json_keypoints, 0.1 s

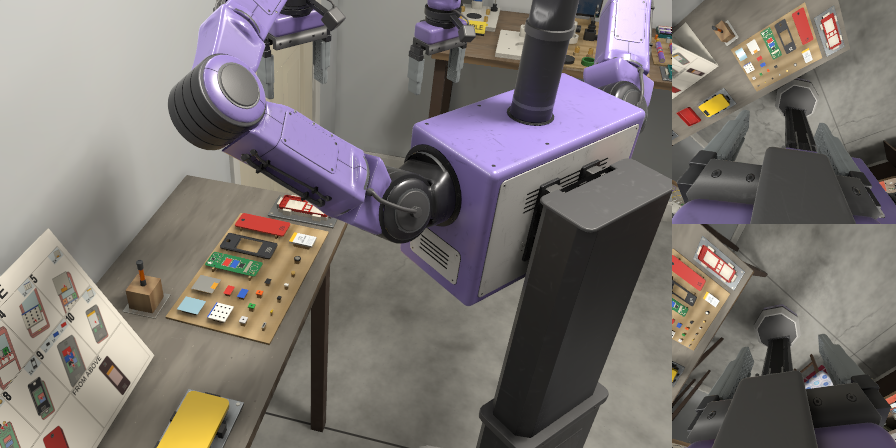R 401 -139 357, 0 0 -100, 0 -100 0, 94. L 365 217 460, 0 0 -100, 1 -100 0, 94. Base. Camera -523 771 962, 64 -47 -61, -57 -82 3
{"right": {"points": [401.1, -139.2, 476.6, 401.0, -82.1, 356.7, 401.0, -196.1, 356.6]}, "left": {"points": [364.4, 217.3, 580.3, 365.0, 160.0, 460.5, 364.3, 274.0, 460.2]}, "base": [0.0, 0.0, 0.000]}

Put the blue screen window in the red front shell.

{"right": {"points": [400.5, -138.5, 477.0, 400.5, -81.5, 357.0, 400.5, -195.5, 357.0]}, "left": {"points": [367.0, 223.9, 544.8, 373.1, 168.0, 424.5, 360.7, 281.3, 425.2]}}
